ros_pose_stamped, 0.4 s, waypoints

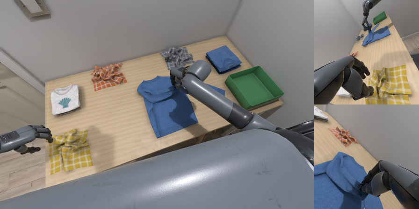R 519 -227 114, 0 0 -100, 97 25 0, 0, tips 15 39 124, 24 53 126, 6 53 126, -13 48 121. L 348 390 161, -1 -1 -100, -58 82 0, 32, tips 17 -23 124, 26 -71 125, 6 -71 125, -15 -71 121. Base. Camera 111 -17 740, 44 -12 -89, -26 -96 0
right_pose: {position: {x: 0.5185, y: -0.2271, z: 0.1144}, orientation: {x: 0.612, y: 0.791, z: 0.000, w: 0.001}}
right_gripper: {position: 0.0000}
right_thumb: {thumb_x: 0.0153, thumb_y: 0.0392, thumb_z: 0.1243}
right_index: {index_x: 0.0240, index_y: 0.0532, index_z: 0.1256}
right_middle: {middle_x: 0.0056, middle_y: 0.0527, middle_z: 0.1258}
right_ring: {ring_x: -0.0127, ring_y: 0.0479, ring_z: 0.1205}
left_pose: {position: {x: 0.3484, y: 0.3896, z: 0.1613}, orientation: {x: 0.302, y: -0.953, z: 0.002, w: 0.003}}
left_gripper: {position: 0.0318}
left_thumb: {thumb_x: 0.0166, thumb_y: -0.0225, thumb_z: 0.1237}
left_index: {index_x: 0.0257, index_y: -0.0708, index_z: 0.1247}
left_middle: {middle_x: 0.0056, middle_y: -0.0709, middle_z: 0.1248}
left_ring: {ring_x: -0.0147, ring_y: -0.0712, ring_z: 0.1211}
base: {forward: 0.0000, left: 0.0000, turn_left: 0.000}

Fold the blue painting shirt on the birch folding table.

right_pose: {position: {x: 0.5155, y: -0.2384, z: 0.1111}, orientation: {x: 0.612, y: 0.791, z: 0.000, w: 0.001}}
right_gripper: {position: 0.0002}
right_thumb: {thumb_x: 0.0210, thumb_y: 0.0705, thumb_z: 0.1100}
right_index: {index_x: 0.0228, index_y: 0.0342, index_z: 0.1171}
right_middle: {middle_x: 0.0056, middle_y: 0.0423, middle_z: 0.1204}
right_ring: {ring_x: -0.0123, ring_y: 0.0488, ring_z: 0.1205}
left_thumb: {thumb_x: 0.0163, thumb_y: -0.0220, thumb_z: 0.1239}
left_index: {index_x: 0.0255, index_y: -0.0710, index_z: 0.1247}
left_middle: {middle_x: 0.0056, middle_y: -0.0713, middle_z: 0.1247}
left_ring: {ring_x: -0.0151, ring_y: -0.0716, ring_z: 0.1211}
